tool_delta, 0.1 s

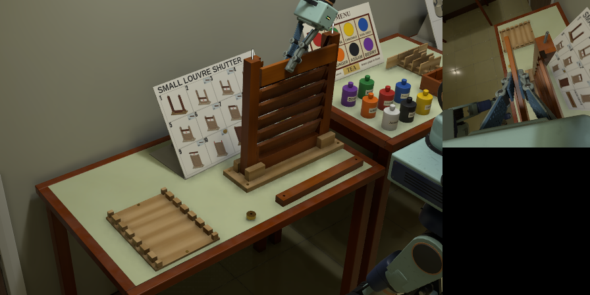R 192 762 1588, -45 82 -36, -59 2 81, 10. Base. Camera 1169, 0 55 84, 100 -1 0

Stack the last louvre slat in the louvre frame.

R484530459500499501490 B500500500
